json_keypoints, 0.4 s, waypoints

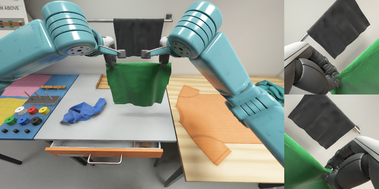R 560 -80 1078, 31 0 -95, 95 -1 31, 0, tips 15 42 122, 21 55 124, 4 53 123. L 563 113 1078, 31 0 -95, -95 1 -31, 0, tips 14 -42 123, 21 -54 126, 4 -54 125. Base. Head 0 45. Camera 179 -2 1292, 71 0 -71, 0 -100 0
{"right": {"points": [522.7, -79.9, 1191.6, 550.4, -80.1, 1074.4, 569.5, -80.3, 1080.6], "thumb": [14.7, 41.6, 122.4], "index": [20.8, 54.9, 124.2], "middle": [3.9, 53.5, 123.1]}, "left": {"points": [525.8, 112.4, 1191.8, 553.2, 112.9, 1074.6, 572.2, 112.7, 1080.7], "thumb": [13.8, -41.6, 123.2], "index": [20.8, -54.1, 125.8], "middle": [4.5, -54.0, 124.8]}, "base": [0.0, 0.0, 0.000], "head": [0.001, 0.785]}

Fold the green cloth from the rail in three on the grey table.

{"right": {"points": [521.6, -78.1, 1191.2, 550.3, -78.6, 1074.3, 570.2, -78.8, 1081.0], "thumb": [17.0, 51.1, 118.6], "index": [20.2, 48.1, 121.7], "middle": [4.0, 52.6, 123.2]}, "left": {"points": [525.8, 114.6, 1191.1, 552.6, 114.9, 1073.6, 572.8, 114.7, 1080.2], "thumb": [16.7, -53.3, 118.8], "index": [19.9, -42.1, 120.8], "middle": [3.9, -50.7, 123.5]}, "base": [-4.7, -18.2, 0.000], "head": [0.003, 0.784]}
